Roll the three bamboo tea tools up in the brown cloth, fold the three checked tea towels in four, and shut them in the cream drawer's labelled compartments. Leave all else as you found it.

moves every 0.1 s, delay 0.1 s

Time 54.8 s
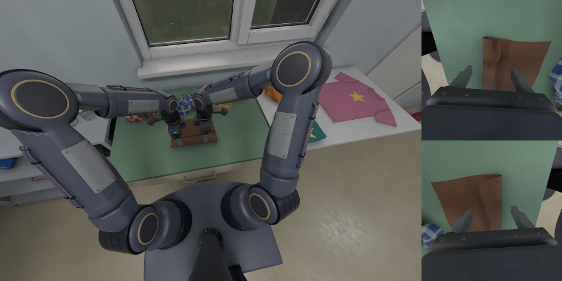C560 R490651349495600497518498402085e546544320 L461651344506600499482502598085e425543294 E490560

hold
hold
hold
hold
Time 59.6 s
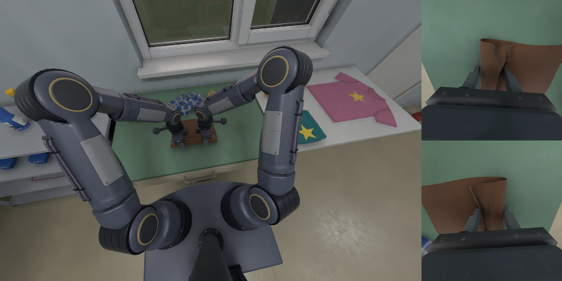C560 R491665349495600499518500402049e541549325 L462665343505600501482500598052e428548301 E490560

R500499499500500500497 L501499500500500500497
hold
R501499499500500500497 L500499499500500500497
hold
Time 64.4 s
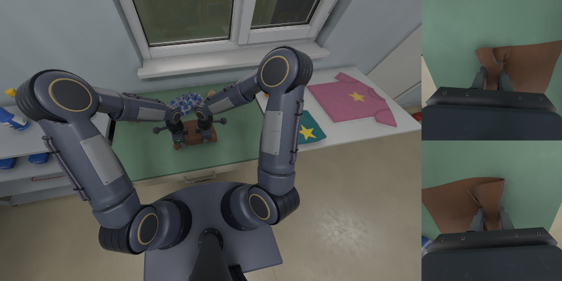C560 R491665349495600499519500402032e541549325 L463665343506600498482503598028e427548302 E490560

hold
hold
hold
hold
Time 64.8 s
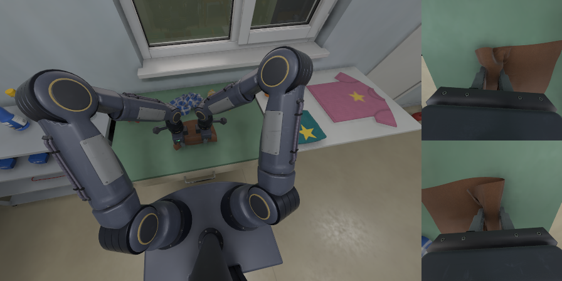C560 R491665349495600499519500402032e541549325 L463665343506600498482503598028e427548302 E490560

hold
hold
hold
hold
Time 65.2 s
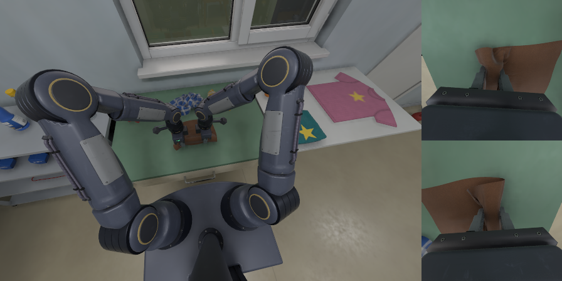C560 R491665349495600499519500402032e541549325 L463665343506600498482503598028e427548302 E490560

hold
hold
hold
hold
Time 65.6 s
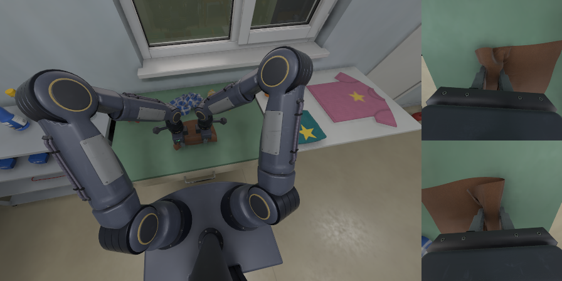C560 R491665349495600499519500402032e541549325 L463665343506600498482503598028e427548302 E490560

hold
hold
hold
hold
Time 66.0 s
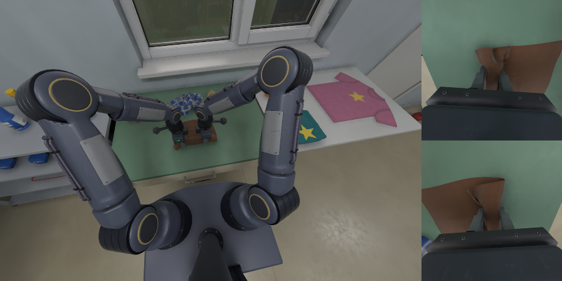C560 R491665349495600499519500402032e541549325 L463665343506600498482503598028e427548302 E490560

hold
hold
hold
hold
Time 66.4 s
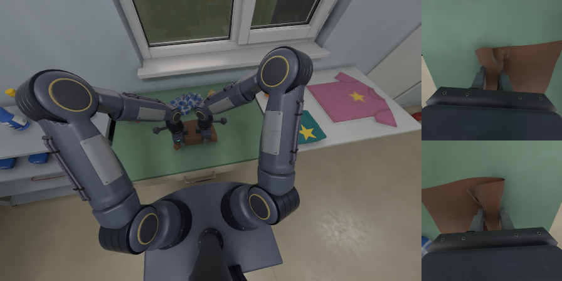C560 R491665349495600499519500402032e541549325 L463665343506600498482503598028e427548302 E490560

hold
hold
hold
hold
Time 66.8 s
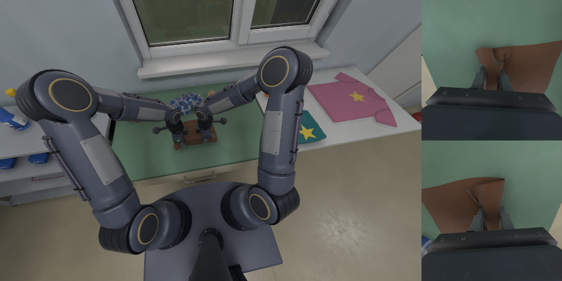C560 R491665349495600499519500402032e541549325 L463665343506600498482503598028e427548302 E490560

hold
hold
hold
hold
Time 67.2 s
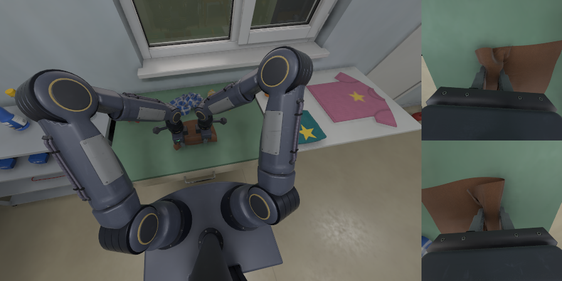C560 R491665349495600499519500402032e541549325 L463665343506600498482503598028e427548302 E490560

hold
hold
hold
hold
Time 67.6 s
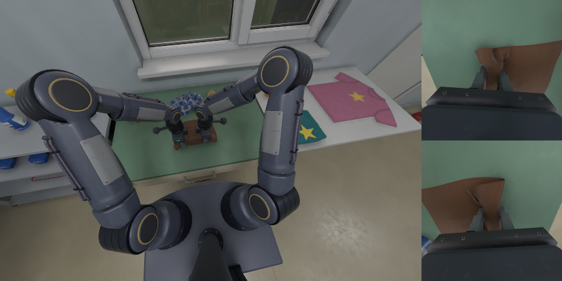C560 R491665349495600499519500402032e541549325 L463665343506600498482503598028e427548302 E490560

L500499500501500500507
L500500500502500501500
R500500498
L500500500
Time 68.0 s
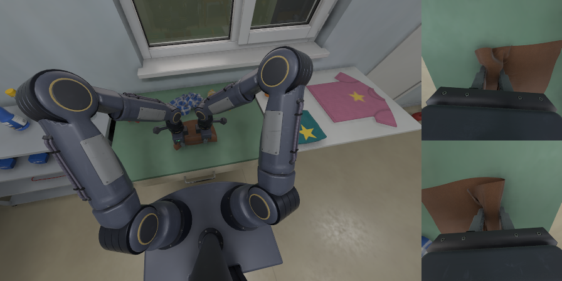C560 R491665349495600499519500402032e541549325 L463665343506600499482502598029e427548302 E490560

R500500498500501500500 L500500501502500500507
hold
hold
hold
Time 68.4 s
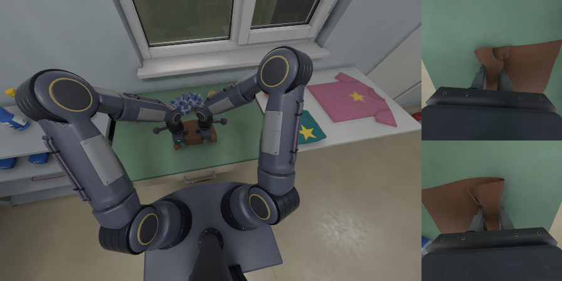C560 R491665349495600499518500402032e541549325 L462665343506600500483501598029e427548302 E490560

hold
hold
hold
hold
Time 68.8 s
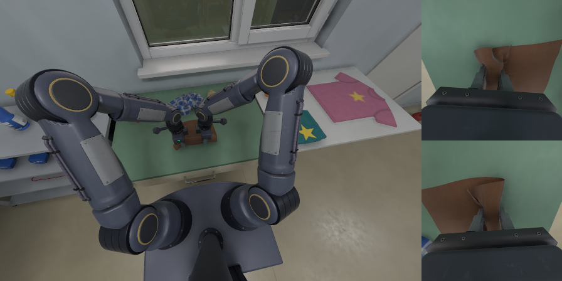C560 R491665349495600499518500402032e541549325 L462665343506600500483501598029e427548302 E490560

hold
hold
hold
hold
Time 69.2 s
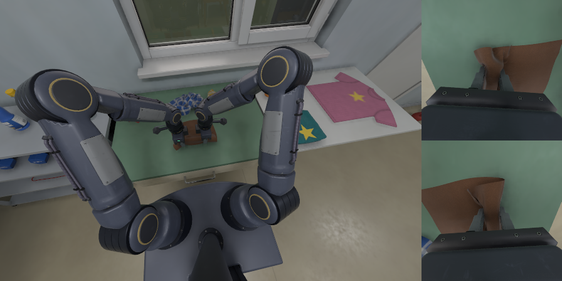C560 R491665349495600499518500402032e541549325 L462665343506600500483501598029e427548302 E490560

hold
hold
hold
hold
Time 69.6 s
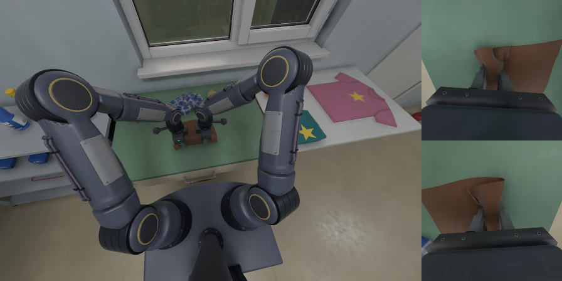C560 R491665349495600499518500402032e541549325 L462665343506600500483501598029e427548302 E490560

hold
hold
hold
hold
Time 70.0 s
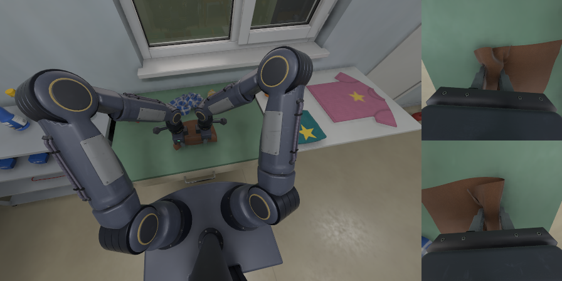C560 R491665349495600499518500402032e541549325 L462665343506600500483501598029e427548302 E490560

hold
hold
hold
hold
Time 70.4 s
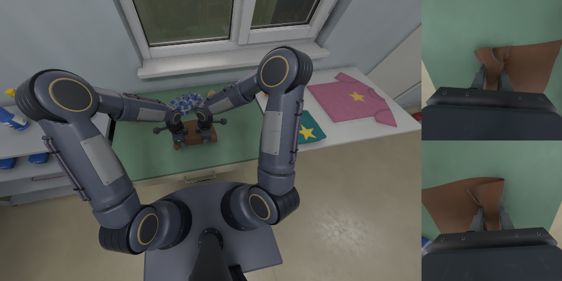C560 R491665349495600499518500402032e541549325 L462665343506600500483501598029e427548302 E490560

hold
hold
hold
hold
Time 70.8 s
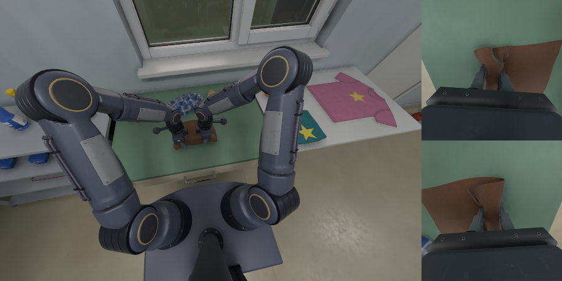C560 R491665349495600499518500402032e541549325 L462665343506600500483501598029e427548302 E490560

hold
hold
hold
hold
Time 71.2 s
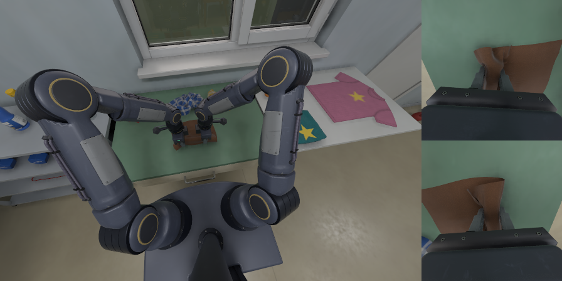C560 R491665349495600499518500402032e541549325 L462665343506600500483501598029e427548302 E490560

hold
hold
hold
hold
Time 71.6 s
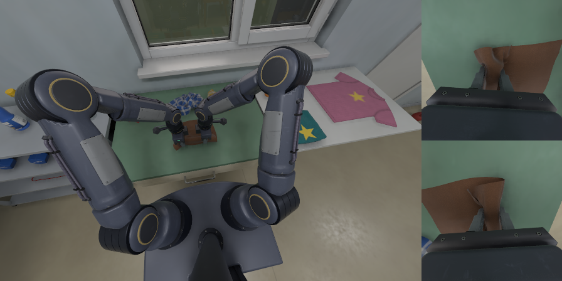C560 R491665349495600499518500402032e541549325 L462665343506600500483501598029e427548302 E490560

hold
hold
hold
hold
